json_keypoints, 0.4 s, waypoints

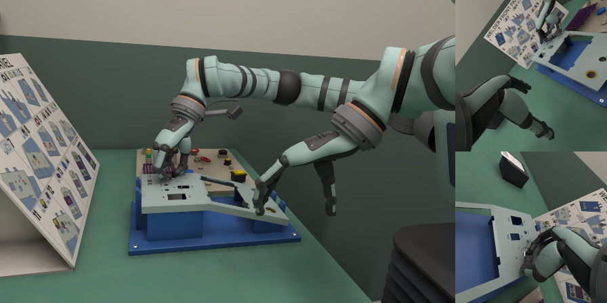R 672 -127 61, 0 0 -100, 71 71 -1, 3, tips 15 27 90, 16 49 92, 6 37 57. L 503 56 97, 4 0 -100, -100 7 -4, 81, tips 13 10 103, 17 -88 105, 3 -88 105. Base. Camera 661 447 294, -15 -94 -29, -99 13 7
{"right": {"points": [672.5, -126.6, 181.2, 663.7, -135.3, 61.3, 680.2, -118.8, 61.2], "thumb": [14.8, 27.1, 90.2], "index": [16.3, 49.0, 91.7], "middle": [5.6, 37.0, 57.4]}, "left": {"points": [498.7, 56.6, 216.8, 453.2, 60.2, 95.0, 553.4, 52.7, 98.9], "thumb": [12.8, 9.6, 103.2], "index": [17.2, -88.1, 104.6], "middle": [3.2, -88.2, 105.1]}, "base": [0.0, 0.0, 0.000]}

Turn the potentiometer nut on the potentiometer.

{"right": {"points": [671.2, -128.7, 180.7, 661.0, -127.1, 60.7, 680.9, -129.2, 60.7], "thumb": [15.6, 36.1, 86.1], "index": [17.3, 40.1, 87.1], "middle": [5.6, 37.0, 54.2]}, "left": {"points": [499.4, 57.3, 216.4, 453.8, 60.8, 94.5, 554.1, 53.3, 98.4], "thumb": [12.6, 10.4, 103.1], "index": [17.3, -88.1, 104.6], "middle": [3.3, -88.3, 104.9]}}
